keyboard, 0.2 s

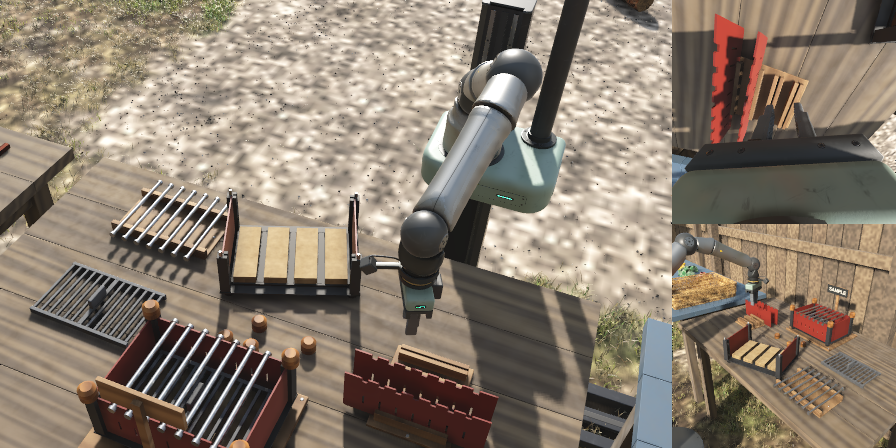R 171 1025 841, 0 100 0, -5 0 100, 28. Base. Camera 1189, 2 68 73, 100 -3 0

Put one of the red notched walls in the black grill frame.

> d9 f4 s26 e8
